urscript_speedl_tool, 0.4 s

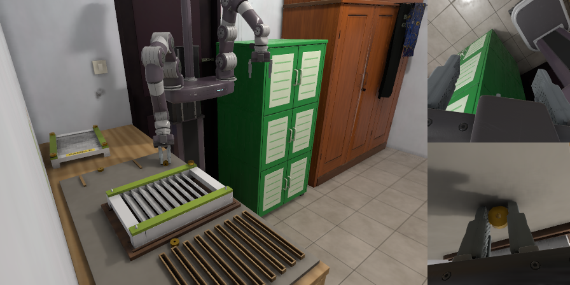R -237 562 1095, 10 82 -56, 98 0 18, 25. L 244 238 1459, 0 100 0, -99 0 17, 94. Base. Camera 592, -1 39 92, 100 2 0

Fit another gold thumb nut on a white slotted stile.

speedl(in_tool([-0.025, 0.000, -0.035, 0.09, 0.02, -0.52]), a=5) # right
rq_move(200) # right
speedl(in_tool([0.000, 0.000, 0.000, 0.00, 0.00, 0.00]), a=5) # left
rq_move(0) # left
set_base([0.000, 0.000, 0.000])
